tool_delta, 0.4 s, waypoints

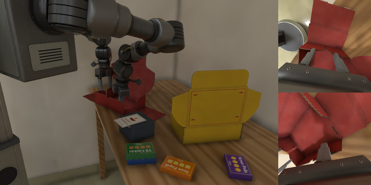R -97 415 1009, -11 94 33, 35 34 -87, 0. L -203 392 1190, 1 100 0, 68 -1 73, 60. Base. Camera 475, 0 34 94, 100 0 0

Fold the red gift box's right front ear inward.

R534523493500500500501 L501501512501500499502 B500500500
